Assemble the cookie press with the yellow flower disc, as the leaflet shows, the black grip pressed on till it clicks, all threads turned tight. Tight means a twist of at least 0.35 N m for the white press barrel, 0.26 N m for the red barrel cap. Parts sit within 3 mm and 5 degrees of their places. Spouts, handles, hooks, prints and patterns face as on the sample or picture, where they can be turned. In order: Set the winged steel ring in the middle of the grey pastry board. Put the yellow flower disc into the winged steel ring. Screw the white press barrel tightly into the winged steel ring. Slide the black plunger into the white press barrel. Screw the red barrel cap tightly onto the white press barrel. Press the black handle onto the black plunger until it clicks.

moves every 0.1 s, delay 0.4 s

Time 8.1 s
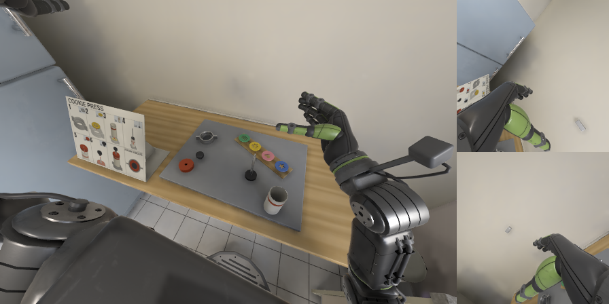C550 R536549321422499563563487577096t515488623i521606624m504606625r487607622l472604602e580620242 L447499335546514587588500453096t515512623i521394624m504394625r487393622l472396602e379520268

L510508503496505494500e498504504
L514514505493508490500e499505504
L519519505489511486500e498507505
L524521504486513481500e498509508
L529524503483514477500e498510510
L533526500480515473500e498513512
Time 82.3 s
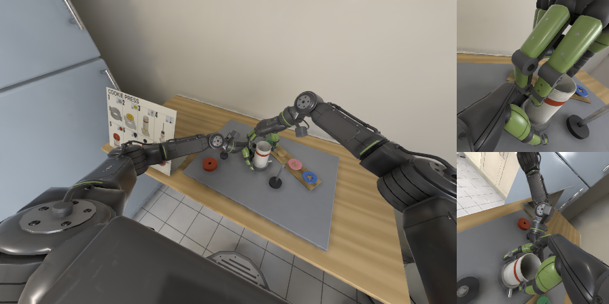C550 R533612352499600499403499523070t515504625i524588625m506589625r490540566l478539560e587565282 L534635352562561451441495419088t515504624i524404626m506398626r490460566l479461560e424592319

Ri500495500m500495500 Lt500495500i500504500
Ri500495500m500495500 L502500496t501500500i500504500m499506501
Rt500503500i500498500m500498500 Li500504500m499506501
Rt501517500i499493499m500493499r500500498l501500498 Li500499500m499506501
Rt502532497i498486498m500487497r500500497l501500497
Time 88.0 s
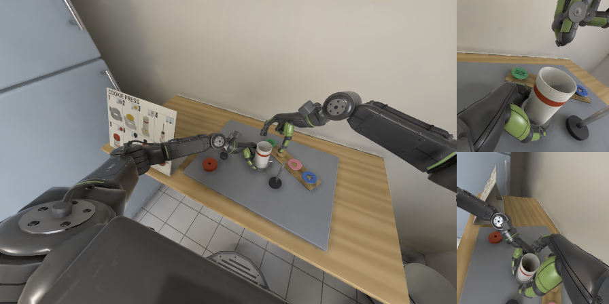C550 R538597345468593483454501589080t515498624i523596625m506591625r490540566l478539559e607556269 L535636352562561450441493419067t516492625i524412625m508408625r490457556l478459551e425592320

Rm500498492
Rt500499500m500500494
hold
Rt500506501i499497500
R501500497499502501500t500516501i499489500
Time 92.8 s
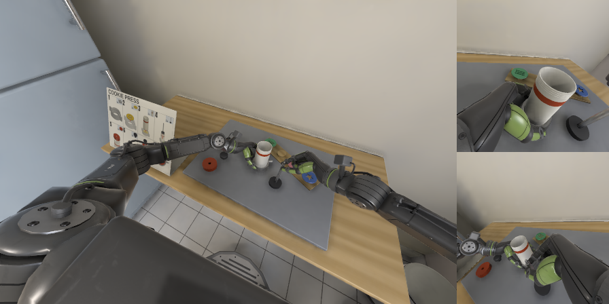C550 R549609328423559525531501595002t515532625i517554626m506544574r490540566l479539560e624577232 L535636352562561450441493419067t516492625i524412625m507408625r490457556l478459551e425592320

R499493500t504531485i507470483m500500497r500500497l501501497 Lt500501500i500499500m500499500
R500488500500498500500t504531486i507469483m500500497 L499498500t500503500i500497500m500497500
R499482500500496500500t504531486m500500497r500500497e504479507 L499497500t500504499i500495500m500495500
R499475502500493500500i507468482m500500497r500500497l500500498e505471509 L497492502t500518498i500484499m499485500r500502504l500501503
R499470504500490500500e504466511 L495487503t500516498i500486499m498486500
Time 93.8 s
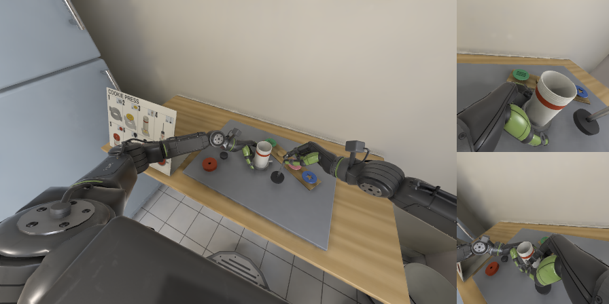C550 R548599328421559516521501598000t515534624i517552625m506544567r490540559l479540554e626565235 L534633353561561450441492419096t515509623i524397625m507394625r490459558l478459553e424590320

R492466513500488501500 L467492494510494513500t500499500r500500502
R490469517500488501500t505532485r499501499l500501499 L466493494509494513500l501500502
R488474521500488500500 L466493495509494514500r500500501
R486486526501488500500 L466494495509494514500e483485493
R485497529501489500500 L466494494509494515500l500500501
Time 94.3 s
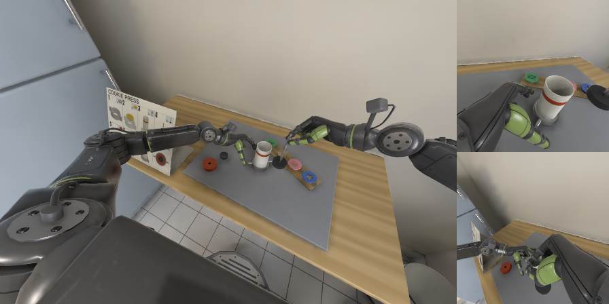C550 R546580333419559499500501600000t515534624i517552625m506545563r490541557l479541552e624557244 L522626354555575462448495415096t515509624i524398625m506397625r490460564l478461557e413580321

R487507525500490500500 L466496494508494515500
R489510520500491500500e474504528 L467498495507495515500
R493510514500494500500 L467501495506495516500
R496506508500497500500 L468504495506495516500
R499503503500499500500 L473507495505495514500
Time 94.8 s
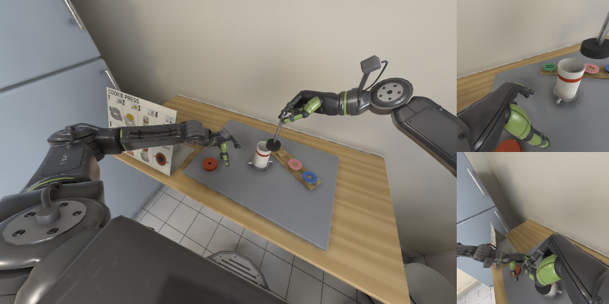C550 R540570345421558481477500597000t515534624i517552625m506545563r490542556l478542551e613558262 L503624352536591483460499408096t515509624i524398625m506397625r490460566l479461559e402572316

L479509495504496512500
L485508497502497510500
L491506498501498507500
Rt506532485i507470483r500501499 L496503499501499503500
L499501498
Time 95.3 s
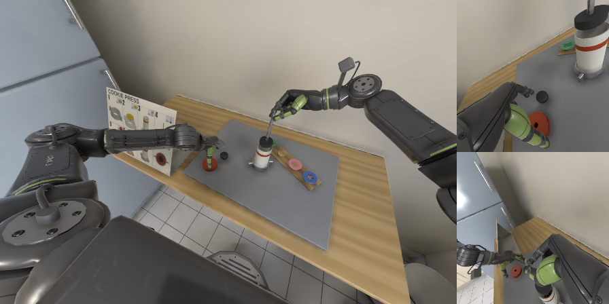C550 R536574352423558473467501594000t515534624i517552625m506545563r490542556l478542551e604560272 L485626351511599497470500405096t515509624i524398625m506397625r490460566l479461560e397569312

hold
hold
hold
hold
R501499498
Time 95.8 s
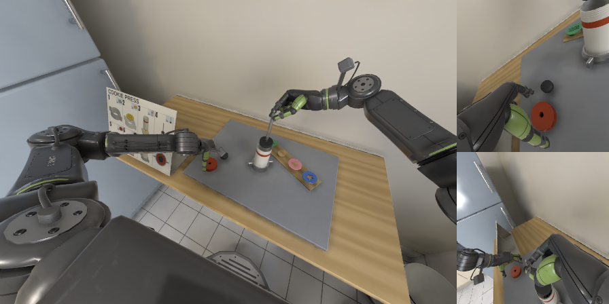C550 R536575353423558473467501594000t515534624i516552625m506545563r490543556l478542551e604560272 L480630351501600500473500404096t515509624i524398625m506397625r490460566l479461560e397570312

R502498497 L502499499
hold
hold
hold
R500502499500499500500
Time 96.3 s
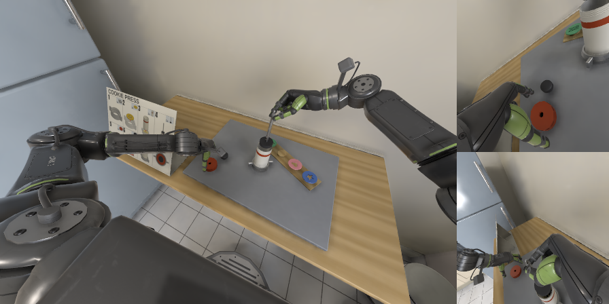C550 R536575353423558473467501594000t515534624i516552625m506545563r490543556l478542551e604560272 L480630351501600500473500404096t515509624i524398625m506397625r490460566l479461560e397570312

R500504500
R500505499
R500504499
R500504498
R500504498
R501505498
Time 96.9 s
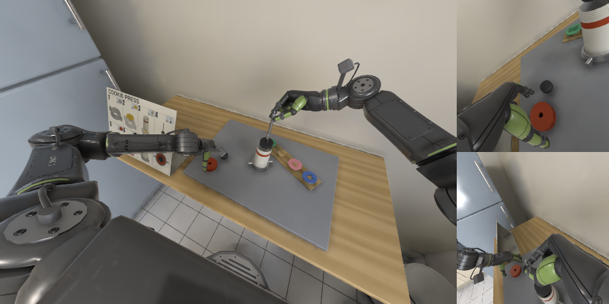C550 R537576353423558472466501594000t516534624i516552625m506545563r490543556l478542551e604560272 L480630351501600500473500404096t515509624i524398625m506397625r490460566l479461560e397570312

R501506499
hold
hold
hold
hold
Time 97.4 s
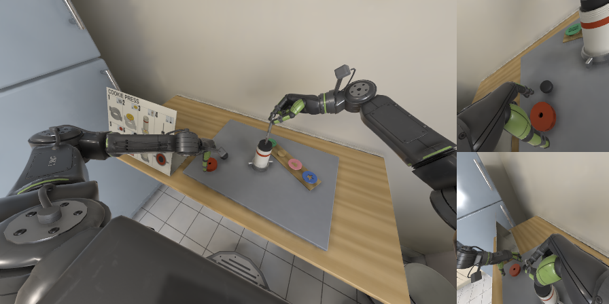C550 R536579353424558472466501594000t516534624i516552625m506545563r490543556l478542551e604562272 L480630351501600500473500404096t515509624i524398625m506397625r490460566l479461560e397570312

R500506498t505529487i506472485 L500506498t500493500i500503500m500506500
R500515498t504526489i505475487 L500513498500501501500
R500525498t504523491i505478490 L500515498t500494500i500503499m500506500
R501532499t504521492i504480491 L500513499t500494500i500504499m500505500
R501535498t503520493i503481492e496517499 L500509499t500493500i500505500m500506500
R500535498t503519493i504481492e495516499 L500505499t500493500i500506500m500505500
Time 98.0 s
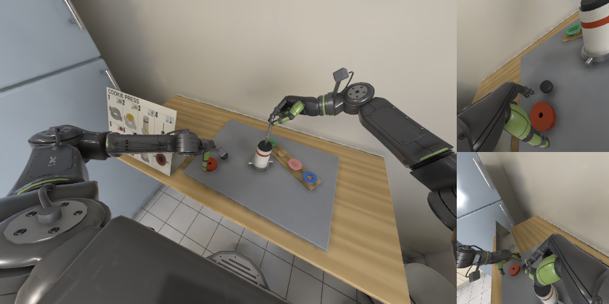C550 R536581353424558472466501594000t516534624i516552625m506545563r490543556l478542551e604563272 L480631351501600500473500404094t515507624i524399626m506398625r490460566l479461560e397570312

R500529498t503518493i503482492 Lt500494500i500506500m500505500
R501523498t503518494 Lt500494500i500506500m500505500
R501514498t503517494i503483493 Lt500494500i500506500m500505500
R501508499 Lt500495500i500506500m500505500
R500502499 Lt499500500i500506500m500501500
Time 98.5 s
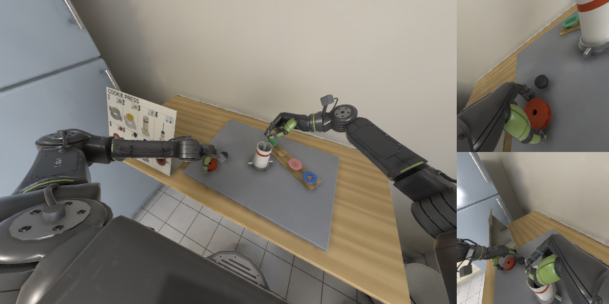C550 R536598353423558472466501594000t516534624i518553626m506545563r490543556l478542551e602572271 L480637351501600499472500404074t515496624i524406625m506408625r490460566l479461560e398573312

R500500498i503484493 Lt500494500i500503500m500502500l500500499
Lt501486499i499505500m500505499r500500497l500500497
Lt502479498i499507500m500508499l501500497
Rt502513496i502488495 L501498498t502478498i499510500m500509499
Rt501504499i501496499 L501495498t501477497i499511500m500510499r500500497l501499498
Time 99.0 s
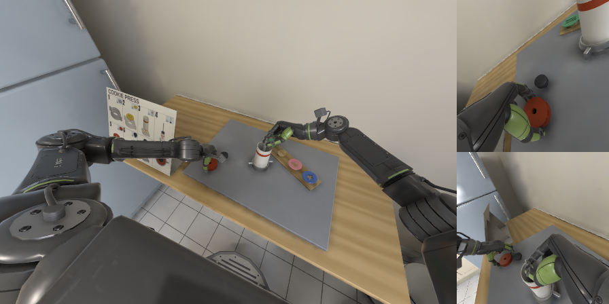C550 R536605353423558472467501594000t516534624i516553626m506545563r490543556l478542551e600576270 L480637351501600499472500404064t515492624i524413625m506413625r490460566l479461560e398573312

R501499499t500499500i500501500 L501490499501499500500t501476496i499514499m500513498l500500498
R502498499t500497500i500503500 L502483499501497500500r500500497l500500498
R502497499t500495500i499505500 L504476499500494500500r500500497l500500498
R506494500t499488500i498517499m500498503r500498504l500499504 L510469499500491500500e511494512
R510492501500501501500t499491500i498515499m500498505r500499503l500499503 L516462499500490500500t502475497r500499497l500499498
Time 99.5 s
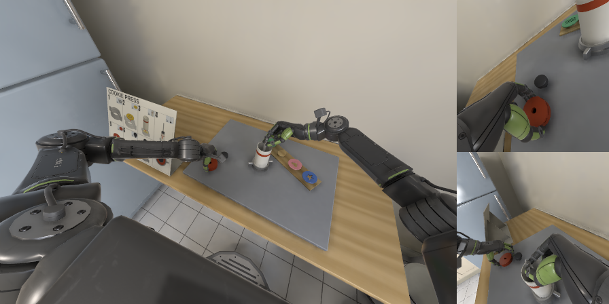C550 R536605353423558472467501594001t516533624i516553626m506545563r490543556l478542551e600576270 L480637351501600499472500404061t515489624i524413625m506413625r490460563l479461556e398573312

R517491502500502501500t499497500i499510500m500499508r500498507l501498506 L521458499500488500500
R523496501500505501500r500499504l500500503 L526457499499487500500
R523513498500508502500m500500504l500500503 L530459499499487500500t502475496r499499499l500499498
R518533494500511503500m500500502r500500502l500500502 L533461499500487500500
R513542493500512503500m500500502r500500502e507523481 L536465499500487500500e551485525
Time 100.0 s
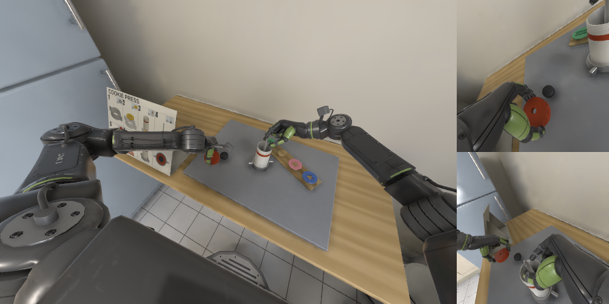C550 R539604353423558473467501594017t515523624i515567625m506543566r490541558l478541553e601576270 L484624351501600500484500401060t515489624i524414625m506414625r491460559l479460553e403570316

R508539494500511503500m500500502r500500502 L539468499500486500500r500499499e554471523
R504529496500508502500r500500502l501500501 L542472499500486500500e555462519
R502519497500505501500m500501501r500500502e499509496 L544477499500487500500e556462513
R501509498500503501500e497507498 L546484499500487500500e557464506
Rl500499501 L547489500500487500500e557466500
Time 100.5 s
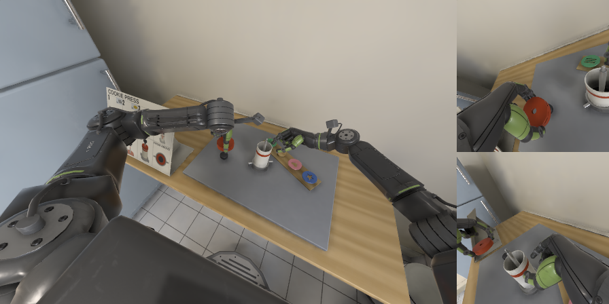C550 R549616353417554487484500599017t515524624i515570626m507543572r490540564l478540558e605584261 L501601351501600499511499401060t515489624i524414625m506414625r490458557l478459551e430563332

R499500499 L543496500500489500500e552472495
L536499499501491500500e544477492
L525501499501493500500e533484492
L517501500501495499500e523488493
L507501500e512493496
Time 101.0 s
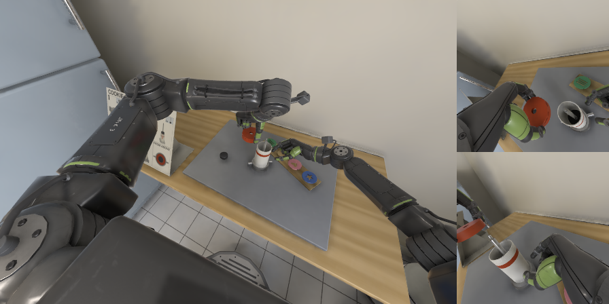C550 R549624353415552492491500600017t515524624i515570626m507544574r490540566l479540559e605588259 L523593351501600499533499406060t515489624i524414625m506414625r490458556l478459551e455547335

Le503498499
hold
hold
L499499499
hold
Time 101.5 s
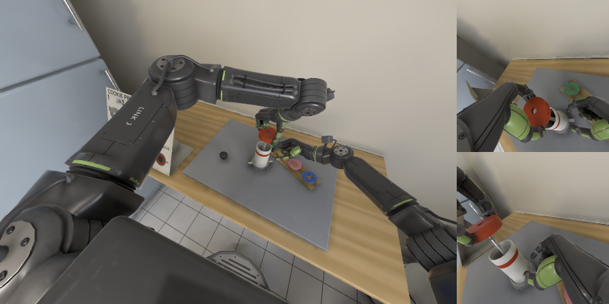C550 R549624353415552492491500600017t515524624i515570626m507544574r490540566l478539560e605588259 L536594351500600500544500410060t515489624i524414625m506414625r490458556l478459551e470538331

R498499499
L498498499
hold
hold
hold
R499498500t500499500i500501500m500500501
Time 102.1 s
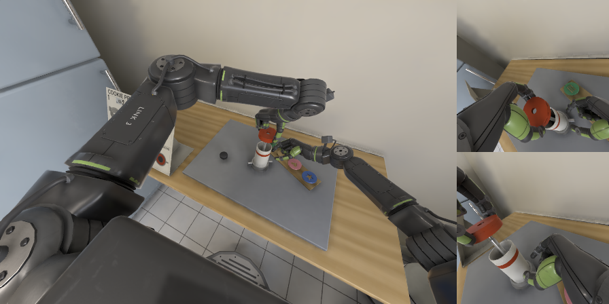C550 R549624353415552492491500600017t515524624i515570626m507544574r490540566l478539560e605588259 L536594351501600500544499410060t515489624i524414625m506414625r490458556l478459551e470538331

Rt500491502i501510502m499501511
Rt500479502i503522502m498513534
Rt500469499i506530499m498538547
Rt500472497i505524497m498557539
Ri506515497m501544520
Rm502527502
Rm502513499
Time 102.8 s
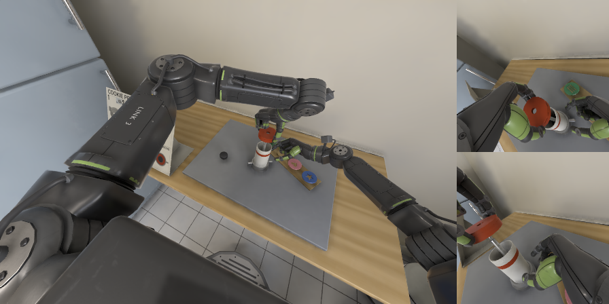C550 R549624353415552492491500600031t515516626i516580628m506544587r490540566l478539560e604588259 L536594351501600500544499410060t515489624i524414625m506414625r490458556l478459551e470538331

Rm501508499
hold
R494500498t500514501i500491500m500488500
R481503497t500516501i500488500m500488500
R471506497500500499500t500515501i500489500m500488500
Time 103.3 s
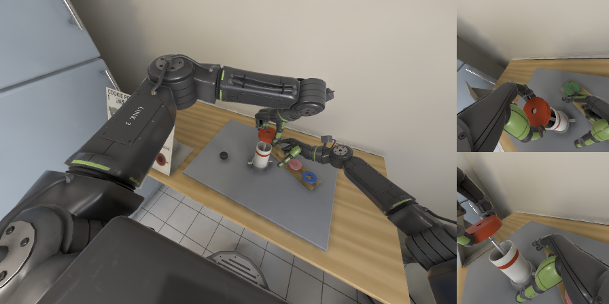C550 R549624353415552492491500600096t515488623i523604625m506602625r490540566l478539560e604588259 L536594351501600500544499410060t515489624i524414625m506414625r490458556l478459551e470538331

R470506497t500512500i500489500m500488500
R476505498t500514500i500487500m500488500
R484503498t500513500i500488500m500488500
R492500499t500511500i500489500m500488500
Rt501499500i501500500
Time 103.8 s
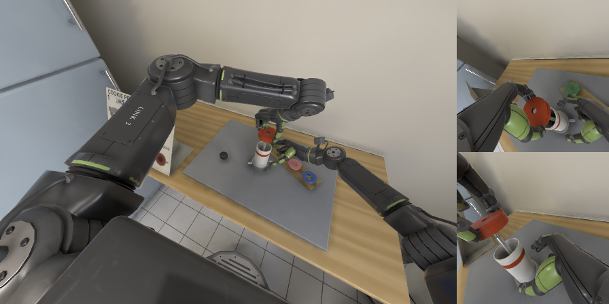C550 R542625352415552492491500600076t515503624i523593625m506594625r490540566l478539560e603589260 L536594351501600500544499410060t515489624i524414625m506414625r490458556l478459551e470538331

Rt502508499i500497499m500498499r500500499l501500499
Rt502519498i499492499m500495498r500500497l501500497
Rt503529495i499488498m500491497 L498499499
Rr500500497 L498501499t503477497i498512500m500511499
Rt503528495i499486499m500488498r500500497l501501497 L498506498499500499500
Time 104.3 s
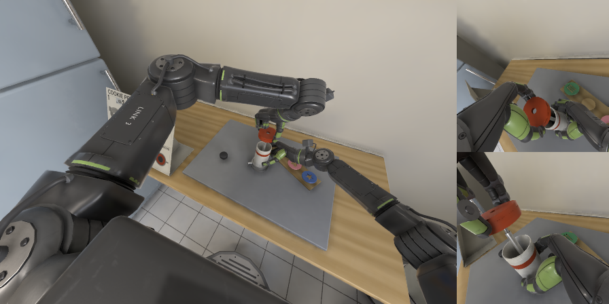C550 R535627352415553492491500600055t514511625i524580626m506580626r490540566l478539560e601590261 L536594351501600500544499410060t515489624i524414625m506414625r490458556l478459551e470538331

Ri499486498 L497510498t502479497i498511500m500510499
Rr500500497 L497511498499500499500
Rr500500497l500500498 L498511499t500480498m500509499
R498499499 L499510499
Rr500501497l500500498 L499509499
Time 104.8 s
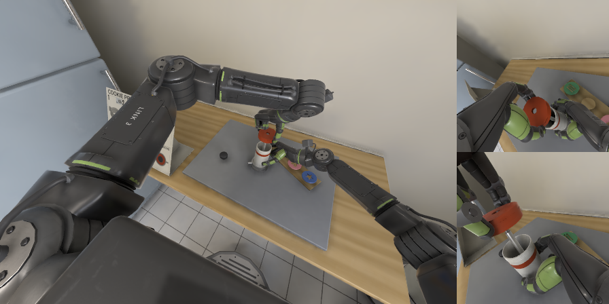C550 R535627352415553492491500600053t514512624i524580625m506580625r490540562l479539556e601590261 L535595351501600499544499410061t517489624i524413625m506414625r490458556l478459551e469539332

L498508499
L498507499
Rr499501499l500501499 L498507499
L498507499
L498506499
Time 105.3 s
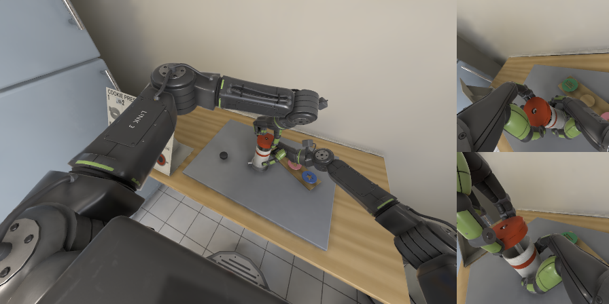C550 R535627352415553492491500600053t514512624i524579625m506580625r490540558l479540553e601590261 L535601351502600498544497410061t516490625i523414625m506414625r490458556l478459551e469543332

Rr500502499l500501499 L499505499
L499505499t500481498i499510500m501509499
L499505500
L498504500
L498502499500503500500
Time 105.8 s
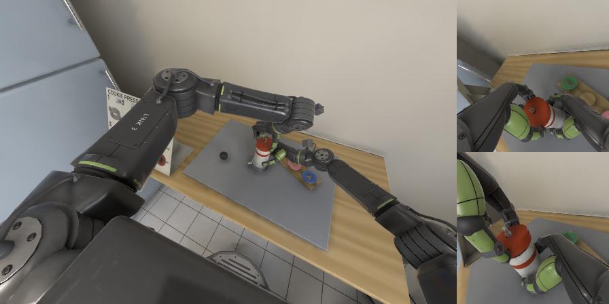C550 R535627352415553492491500600053t514512624i524579625m506580625r490541557l478541551e601590261 L535605350502600498544497410061t516490625i523414625m506414625r490458556l478459551e469545332

L498501499500511500500
L498501500500523500500e483494503
L498501500500538500500
L498501500499548500500
L498501500499552500500e454500504
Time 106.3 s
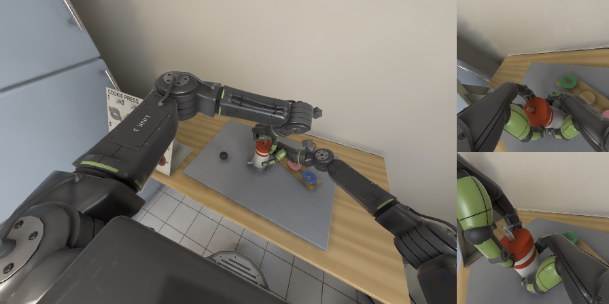C550 R535627352415553492491500600053t514512624i524580625m506580625r490543556l478542551e601590261 L535608351502600498543498410061t516490625i523414625m506414625r490458556l478459551e469547333

L498501500500553500500
L498501500500552500500e461500499
L499501500499549499500e471499498
L499501500499544499500t499481498
L499501500500539499500e489502499
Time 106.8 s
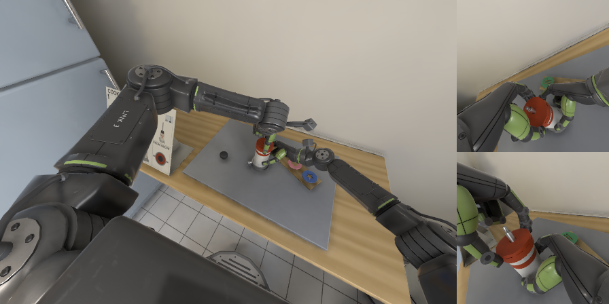C550 R536627352415553492491500600053t514512624i524580625m506580625r490543556l478542551e602590261 L535607351500600497475497403061t516490625i523414625m506414625r490458556l478459551e453544335

L499501500500536500500
L499501500500536500500
L499501500499536500500e507516502
L499501500499537500500
L500501500500540500500
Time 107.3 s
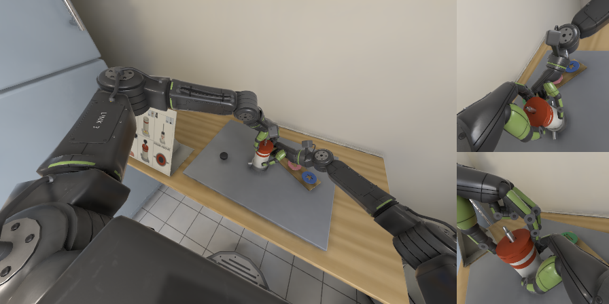C550 R536628352415553492491500600053t515512624i524580625m506580625r490543556l478542551e601590261 L535609351499600498411498455061t516490625i523414625m506414625r490458556l478459551e439545334

L500501500500543500500
L500501499500548501500e541515501
L500501499500551501500
L501501499499553500500
L500501498499552500500
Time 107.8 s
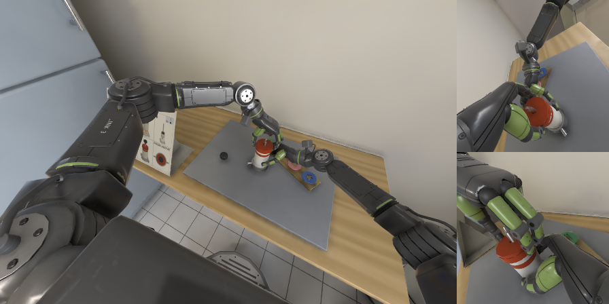C550 R536628352415553492491500600053t515512624i524580625m506580625r490543556l478542551e601590261 L535608351498600500404498529061t516490625i524414625m507414625r490458556l478459551e445555335

L500501498500543500500
L500500498500532501500
L499500498500518501500
L499500498t498481498i500510500
hold
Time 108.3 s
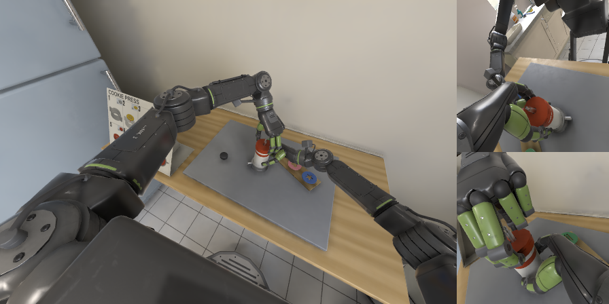C550 R535628352415553493491500600053t515512624i524580625m506580625r490543556l478542551e601590261 L536608352499600501457499590061t516490625i524414626m507414625r490458556l478459551e468558333

hold
L499500498501499500500t499489499i499505500m500505499
L499500498501496500500t500499500i499500500m500501500
L499500498500487500500t501502500i499498500m500498500e487498506
L500500499500476501500t501504500i499496500m500496500
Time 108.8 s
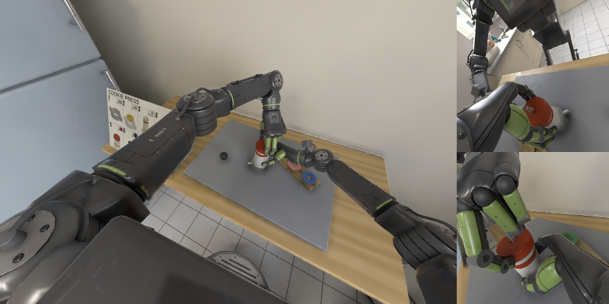C550 R535628352415553492491500600053t515512624i524580625m506580625r490543556l478542551e601590261 L536609352499600501486499599061t516490625i524414626m507414625r490458556l478459551e480557329

L499499499500463501500t501507500i500493500m500493500r500501502l500501501
L498498499501453500500t500507500m499495500r500501504l500501503
L497498499501449499500i500499500m499498500l500502506e444498508
L498498498501449499500t499501500r500501506l501501505
L499497499500452499500e461486501
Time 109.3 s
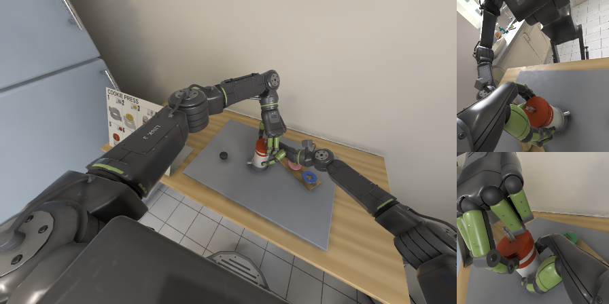C550 R535627352415553492491500600053t515512624i524580625m506580625r490543556l478542551e601590261 L536608352498600502467498595066t515493624i524412626m507412625r490458556l478459551e472556332

L500498499500454499500r500501505l501500502
L500497499501458499500r500500502l500500502e482474498
L500497498501464499500r500500502
L500498498500466499500l500500502
L500499498500467499500
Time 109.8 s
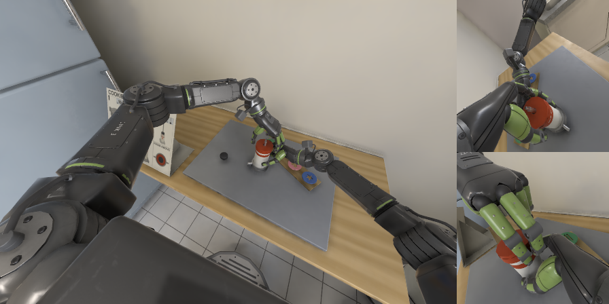C550 R536628352415553492491500600053t515512624i524580625m506580625r490543556l478542551e602590260 L536609351497600500406497534076t515499624i524408626m506408625r490459563l479461557e446553335

L500498498500467500500e505491499
L499499499500467500500e506511502
L499499499501463500500e509515503
L499499499501456500500
L500499498501452499500
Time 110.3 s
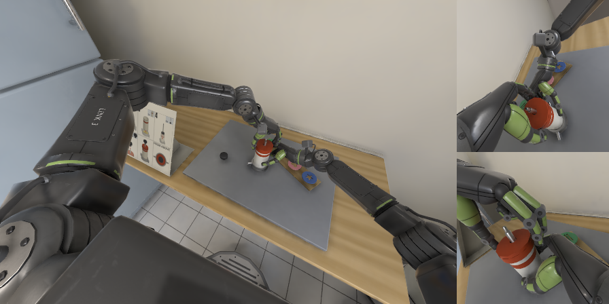C550 R535628352415553492491500600053t515512624i524580625m506580625r490543556l478542551e601590261 L536609351498600499406498467076t515499624i524408626m506408625r490460566l479461559e440540333

L500498499501450499500
L500498499501449500500e546499498
L500499498501449501500e549497495
L499499498501453501500e545498493
L499499498500463500500
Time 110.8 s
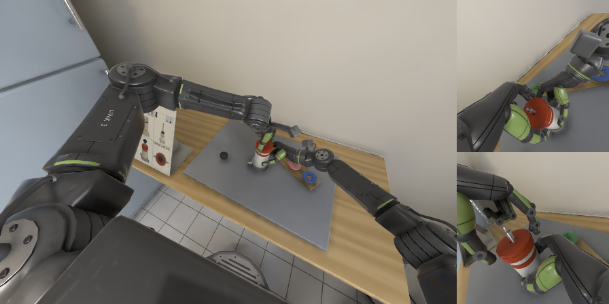C550 R536627352415553492491500600053t515512624i524580625m506580625r490543556l478542551e602590261 L535608351500600498453498412076t515499624i524408626m506408625r490460566l479461559e448543334

L499499498500476500500
L499499498500489500500
hold
hold
Rt504528495m500488497 L499499499500502500500t500496500i500504500m500505500
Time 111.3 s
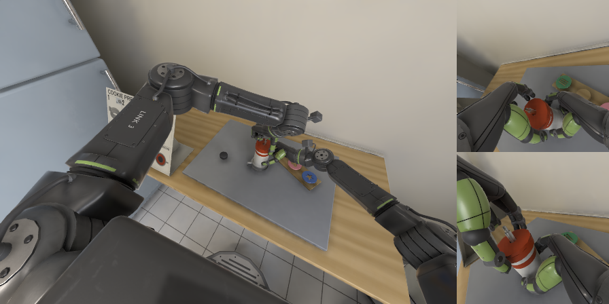C550 R535627352415553492491500600053t515512624i524580625m506580625r490543556l478542551e601590261 L535608351501600500535500406076t515499624i524408626m506408625r490460566l479461559e468543332

L499499499500505500500t500489500i500511500m500512500
L499499499500512500500t500489500i500511500m500512500
L499499500500521500500t500489500i500511500
L499499499500535500500t500498500i499500500m500501500e471494505
L499499499500546500500t500491500i499502500m500504499r500500498l500500498
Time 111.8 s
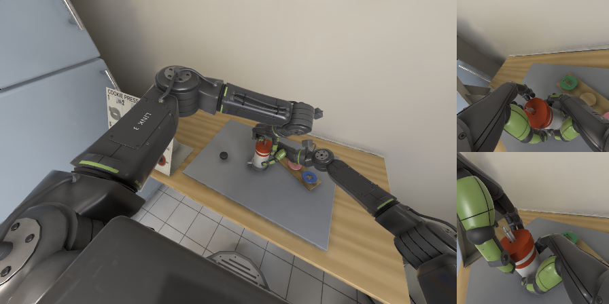C550 R535627352415553492491500600053t515512624i524580625m506580625r490543556l478542551e601590261 L535608351501600500543499410074t515498625i524409626m506409625r490460566l479461559e470544332

L499499499500551500500t501483499i499505500m500507499r500500497e456497504
L499499499500551500500t500482498i500508499m500508498l501500497
L499499499500550500500t500481498i500508499m501509498r500500497e462500499
L500499500500548499500i500509499r500500497l501499498
L500499500500543499500l501499498e480498498
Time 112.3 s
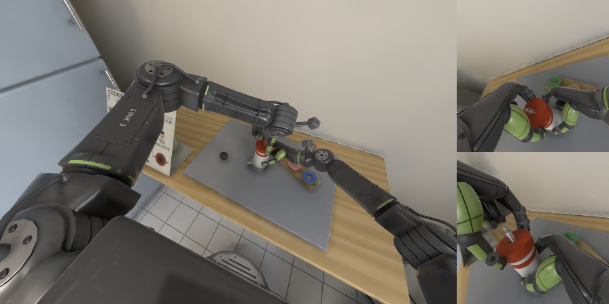C550 R535628352415553492491500600052t515512624i524580625m507580625r490543556l478542551e601590261 L535608351500600499485499401063t516492625i523415626m506415626r490460565l478461559e454541334

L500498500500537499500t499482499i499508500m500509499r500500497l500500498
L500498500500534499500l500500498
L500499499500534499500
L500499499500533500500r500499497l500499498e503515502
Rt502528494i498486498 L500499499500533500500
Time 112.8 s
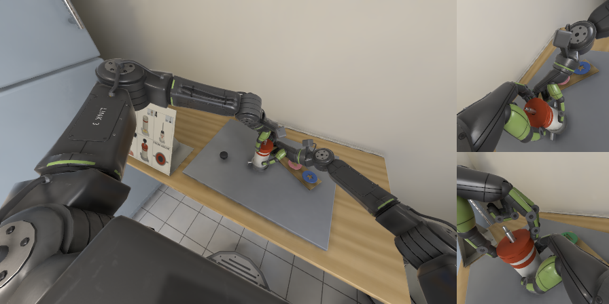C550 R536627352415553492491500600052t515512624i524580625m507580625r490543556l478542551e602590261 L535608350500600499419500442061t516492624i524416625m506416625r490460561l479460555e440541334

R499499499500500500500 L501499499500536500500
L501499499500541500500r499499499l500499499
R499499498 L500499498499545500500e535519503
Rt501527495 L500499497499549500500
L500499497500552500500r500498499l500500499
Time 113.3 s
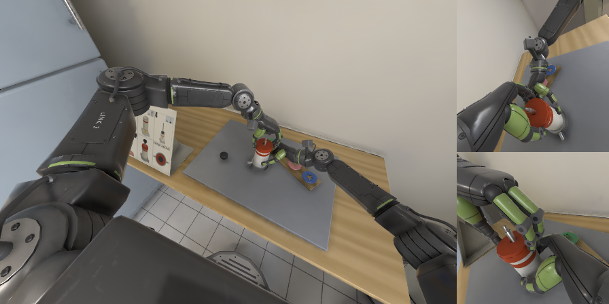C550 R535627352415553493491500600052t516512624i524580625m507580625r490543556l478542551e602590261 L535608351500600499400500499061t516492625i524416625m506416625r490459557l479459552e439546334

L500499497500553500500
L500499497500549501500
L500499497500539501500
L500499497500527501500t497482498
hold
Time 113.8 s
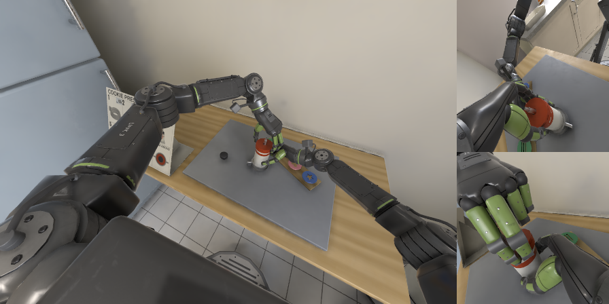C550 R535627352415553493492500600052t516513624i523580625m506580625r490543556l478542551e602590261 L536608351501600500432501574061t516492625i524416625m506416625r490458556l478458551e457556335

L499499497500504501500
Rt500527494
hold
L499499497501500501500t498489499i500505500m500505499
L499499497501499501500t500498500i500501500m500501500
